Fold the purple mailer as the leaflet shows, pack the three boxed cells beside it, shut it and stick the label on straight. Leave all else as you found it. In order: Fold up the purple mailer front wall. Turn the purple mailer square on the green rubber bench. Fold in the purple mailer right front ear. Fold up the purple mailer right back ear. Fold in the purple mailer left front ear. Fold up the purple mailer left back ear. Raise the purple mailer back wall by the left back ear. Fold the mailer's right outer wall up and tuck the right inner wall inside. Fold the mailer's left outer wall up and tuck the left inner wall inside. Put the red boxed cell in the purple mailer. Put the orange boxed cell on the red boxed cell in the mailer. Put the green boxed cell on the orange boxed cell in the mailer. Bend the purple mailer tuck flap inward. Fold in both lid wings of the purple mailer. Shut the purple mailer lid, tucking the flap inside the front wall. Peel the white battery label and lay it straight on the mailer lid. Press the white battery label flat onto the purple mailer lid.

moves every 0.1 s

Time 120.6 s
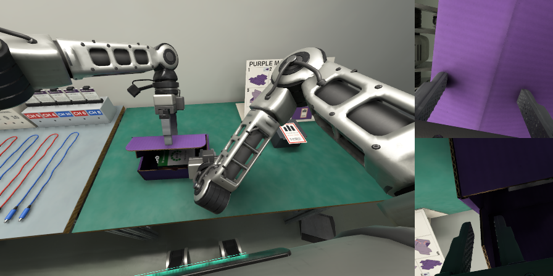C550 R500605319495554584400501494026e546535314 L474584318503585447495553585087e425521295 E491550

R501509464486500499500e499509499 L500501500
R512507473490500500500e507506500
R531503490495500500495e523496502
R539500504491500502500e547479503
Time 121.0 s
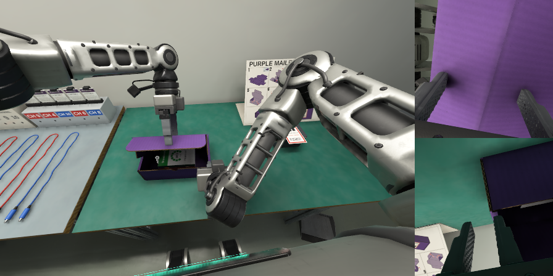C550 R509608310495565576400500494021e550536315 L474584318503585447495553585087e425521295 E491550

R535497509481499505500e570462497 Le500499500
R527496510472498507495e584453486
R519495507468497509500e587462473
R508494504467495512495e576484466
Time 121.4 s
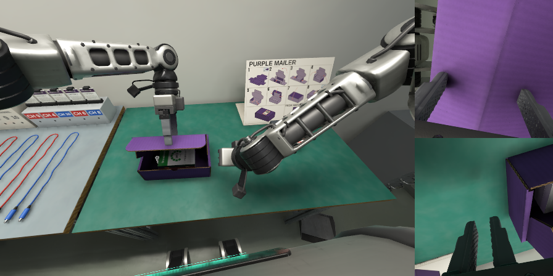C550 R519606314487586549401489493016e583520309 L474584318503585447495553585087e425521295 E491550

R499495502469493514500e557500469
R493497500472492516497e539512476
R489498497474491519500e528524481
R485500494477489522497e521532485
